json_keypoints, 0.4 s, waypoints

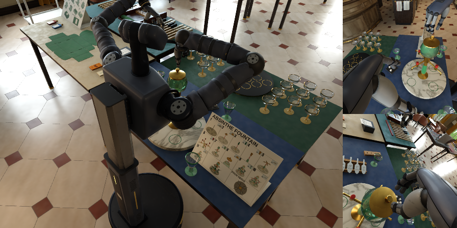R 343 77 489, 2 2 -100, 70 72 3, 28, tips 15 25 124, 24 69 126, 7 68 125, -10 40 62, -22 40 57. L 430 391 521, -42 -27 -87, -54 84 0, 96, tips 15 10 123, 24 -104 125, 6 -104 125, -10 -40 66, -21 -39 59. Base. Camera -445 -698 1193, 50 52 -70, 73 -68 2
{"right": {"points": [340.3, 74.4, 609.3, 326.0, 59.8, 488.7, 359.5, 94.2, 490.1], "thumb": [15.2, 25.4, 124.3], "index": [23.6, 68.8, 125.8], "middle": [6.8, 68.2, 125.2], "ring": [-9.6, 40.2, 61.8], "little": [-21.9, 40.1, 56.8]}, "left": {"points": [480.4, 423.2, 625.4, 398.8, 440.1, 521.4, 461.3, 342.4, 521.1], "thumb": [15.4, 10.0, 123.2], "index": [24.1, -103.6, 125.1], "middle": [6.3, -104.2, 125.0], "ring": [-10.2, -40.3, 65.7], "little": [-21.3, -38.8, 59.3]}, "base": [0.0, 0.0, 0.000]}

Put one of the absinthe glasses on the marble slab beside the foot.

{"right": {"points": [342.3, 71.2, 611.3, 326.0, 57.0, 490.9, 359.8, 91.4, 491.9], "thumb": [14.6, 25.6, 124.3], "index": [24.2, 68.8, 125.8], "ring": [-9.6, 40.5, 65.0], "little": [-20.8, 39.9, 59.2]}, "left": {"points": [482.0, 423.9, 623.5, 401.6, 440.0, 519.5, 461.3, 345.4, 519.0], "thumb": [15.4, 3.0, 124.2], "index": [24.1, -99.6, 125.1], "middle": [6.3, -99.2, 125.0], "little": [-21.0, -38.8, 59.5]}, "base": [0.1, 0.0, -0.001]}
